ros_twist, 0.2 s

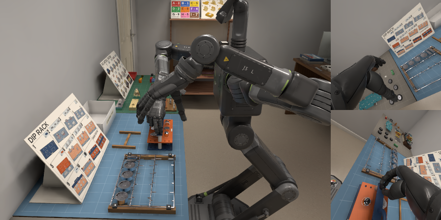R 340 78 109, 0 0 -100, 25 97 0, 9, tips 10 35 125, 28 57 125, 10 60 125, -10 42 62, -21 41 56. L 305 473 370, 0 0 -100, -100 0 0, 96, tips 15 12 123, 21 -106 124, 4 -106 125, -13 -107 122, -28 -104 102. Base. Camera 274 1121 687, 3 -91 -42, -100 -4 0

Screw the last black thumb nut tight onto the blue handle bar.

right_twist: {linear: {x: 0.000, y: 0.000, z: 0.000}, angular: {x: 0.00, y: 0.00, z: 0.00}}
right_gripper: {position: 0.000}
right_thumb: {thumb_x: 0.008, thumb_y: 0.000, thumb_z: -0.003}
right_index: {index_x: -0.005, index_y: 0.006, index_z: -0.003}
right_middle: {middle_x: -0.005, middle_y: -0.004, middle_z: -0.001}
right_ring: {ring_x: 0.000, ring_y: 0.000, ring_z: 0.000}
right_little: {little_x: 0.000, little_y: 0.000, little_z: 0.000}
left_twist: {linear: {x: 0.000, y: 0.000, z: 0.000}, angular: {x: 0.00, y: 0.00, z: 0.00}}
left_gripper: {position: 0.096}
left_thumb: {thumb_x: 0.000, thumb_y: 0.000, thumb_z: 0.000}
left_index: {index_x: 0.000, index_y: 0.000, index_z: 0.000}
left_middle: {middle_x: 0.000, middle_y: 0.000, middle_z: 0.000}
left_ring: {ring_x: 0.000, ring_y: 0.000, ring_z: 0.000}
left_little: {little_x: 0.000, little_y: 0.000, little_z: 0.000}
cmd_vel: {linear: {x: 0.000, y: 0.000}, angular: {z: 0.00}}
